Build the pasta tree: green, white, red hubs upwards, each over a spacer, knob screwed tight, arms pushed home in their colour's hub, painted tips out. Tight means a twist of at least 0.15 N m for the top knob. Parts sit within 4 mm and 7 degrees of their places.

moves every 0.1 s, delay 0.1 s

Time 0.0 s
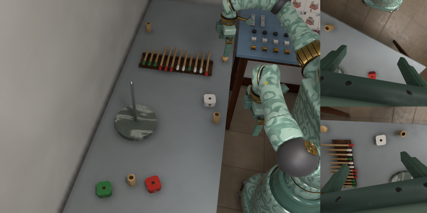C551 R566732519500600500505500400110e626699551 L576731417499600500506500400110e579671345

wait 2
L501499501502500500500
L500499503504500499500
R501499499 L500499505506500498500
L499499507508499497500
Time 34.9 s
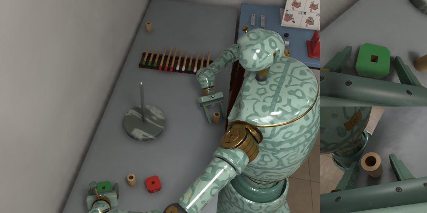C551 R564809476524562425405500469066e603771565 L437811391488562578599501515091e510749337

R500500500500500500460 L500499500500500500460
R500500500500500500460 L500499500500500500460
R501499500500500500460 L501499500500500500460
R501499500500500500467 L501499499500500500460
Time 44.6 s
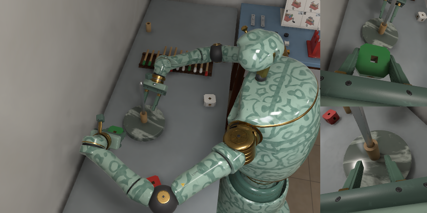C551 R481794486465562430410499544046e567766548 L453762431523566572595501469058e499737347

R513497525 L517459542502515499500
R512499523 L518459542502515499500
R510499520 L517461541502514499500
R509499516 L516462539502513499500
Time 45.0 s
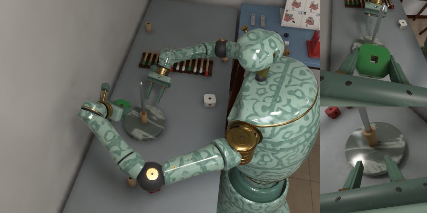C551 R486793497465562430410499544046e574764555 L461744450540564566585501448058e490731364

R507500512 L514468532502511499500
R504500507 L510479522502507500500
R502499503 L505488511501504500500
L502495504
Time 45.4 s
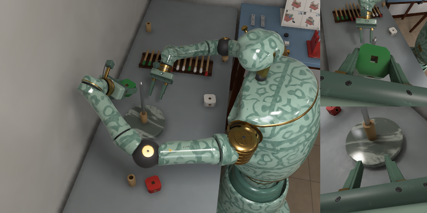C551 R489794501465562429410499544046e577764558 L466732462550562561577501436058e486724380

L501499501
hold
hold
L505500505
L511501512
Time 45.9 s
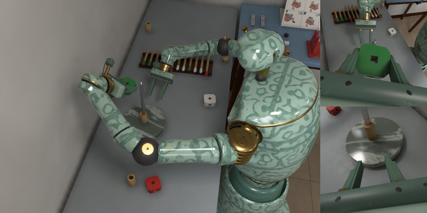C551 R489793502465562429410500544046e577764558 L466732463550562560576501436058e486723381

L519501520
L524501526
L522503525
L517505519
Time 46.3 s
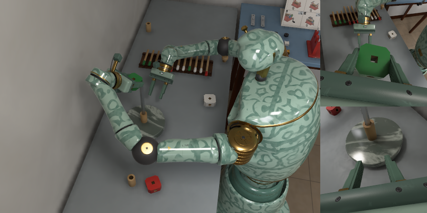C551 R489793502465562429410500544046e577764558 L473733471550562560576501435058e486725384

L510507510
L504508504
L501509501
L501510499
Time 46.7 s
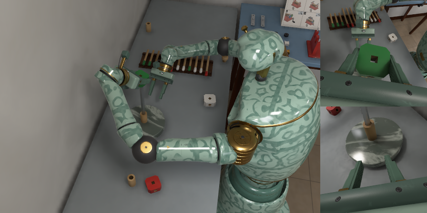C551 R489793502465562429410500544046e577764558 L478736477550562560576501436058e485728386

L501510499
L500509500
L500507500
L500505500
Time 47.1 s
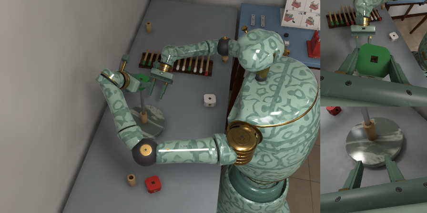C551 R489793501465562429410500544046e577764558 L478740477550562560576501435058e485731385

hold
hold
hold
L500507500
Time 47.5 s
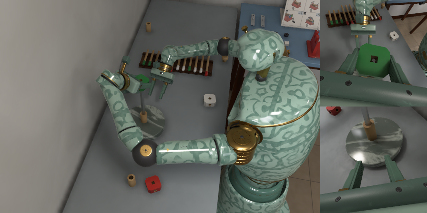C551 R489793502465562429410499544046e577764558 L478742477550562560576501436058e485731385

L500515500
L500526500
L500536500
L500541500
